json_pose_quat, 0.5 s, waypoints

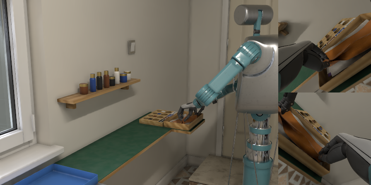R 428 -85 49, 28 -1 -96, 96 0 28, 0, tips 16 37 125, 23 48 125, 5 47 125. L 447 107 53, 24 0 -97, -97 0 -24, 1, tips 15 -41 123, 21 -56 125, 4 -57 124. Base. Camera -274 2066 678, 46 -86 -21, -88 -47 -1
{"right": {"position": [0.428, -0.085, 0.049], "rotation": [0.102, 0.701, 0.699, 0.098], "gripper": 0.000, "thumb": [0.016, 0.037, 0.125], "index": [0.023, 0.048, 0.125], "middle": [0.005, 0.047, 0.125]}, "left": {"position": [0.447, 0.107, 0.053], "rotation": [0.086, -0.701, 0.703, -0.084], "gripper": 0.001, "thumb": [0.015, -0.041, 0.123], "index": [0.021, -0.056, 0.125], "middle": [0.004, -0.057, 0.124]}, "base": [0.000, 0.000, 0.000]}

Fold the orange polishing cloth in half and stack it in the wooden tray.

{"right": {"position": [0.436, -0.086, 0.046], "rotation": [0.111, 0.700, 0.697, 0.109], "thumb": [0.017, 0.058, 0.117], "index": [0.019, 0.035, 0.118], "middle": [0.005, 0.041, 0.121]}, "left": {"position": [0.447, 0.107, 0.052], "rotation": [0.094, -0.700, 0.702, -0.092], "gripper": 0.000, "thumb": [0.017, -0.056, 0.117], "index": [0.020, -0.044, 0.120], "middle": [0.004, -0.054, 0.122]}}
